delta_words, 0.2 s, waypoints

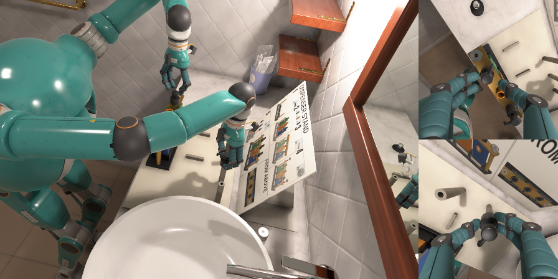R 134 660 630, -1 100 0, 45 0 -89, 22, tips 0 -21 144, 12 18 146, -12 19 146. L -43 573 859, 1 100 -1, 73 -1 -68, 34, tips 0 26 146, 12 -25 147, -12 -25 146. Base. Camera 773, 8 68 73, 99 -12 0

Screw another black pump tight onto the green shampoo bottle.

R right 0 close 15t500521491i500485494m500482493 L right 1 ccw 28 close 1t500499500i500500500m500501500 B500500500
